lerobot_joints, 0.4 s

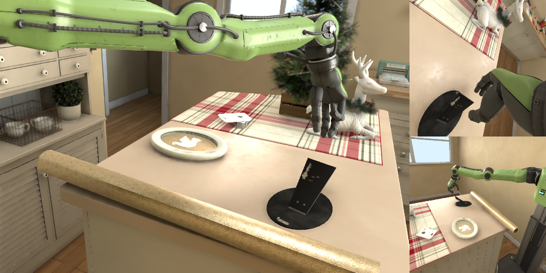R joints 76 45 17 -79 -28, 511 -657 165, -50 -13 -86, 83 -37 -42, 44, tips 15 17 124, 23 76 125, 6 76 125, -10 40 66. Torso joints 817. Camera -283 -699 443, 85 36 -39, 41 -91 5
{"j1.pos": 75.7, "j2.pos": 44.7, "j3.pos": 16.5, "j4.pos": -78.8, "j5.pos": -28.0, "grip.pos": 46, "thumb_x.pos": 15.0, "thumb_y.pos": 17.3, "thumb_z.pos": 124.2, "index_x.pos": 23.4, "index_y.pos": 75.9, "index_z.pos": 125.3, "middle_x.pos": 6.3, "middle_y.pos": 76.1, "middle_z.pos": 125.1, "ring_x.pos": -10.1, "ring_y.pos": 40.3, "ring_z.pos": 66.3, "t1.pos": 817.4}

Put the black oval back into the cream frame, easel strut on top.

{"j1.pos": 75.9, "j2.pos": 44.9, "j3.pos": 17.0, "j4.pos": -79.4, "j5.pos": -28.2, "grip.pos": 46, "thumb_x.pos": 15.1, "thumb_y.pos": 17.0, "thumb_z.pos": 124.2, "index_x.pos": 23.4, "index_y.pos": 75.3, "index_z.pos": 125.4, "middle_x.pos": 6.6, "middle_y.pos": 75.8, "middle_z.pos": 125.2, "ring_x.pos": -10.1, "ring_y.pos": 40.4, "ring_z.pos": 66.5, "t1.pos": 774.7}
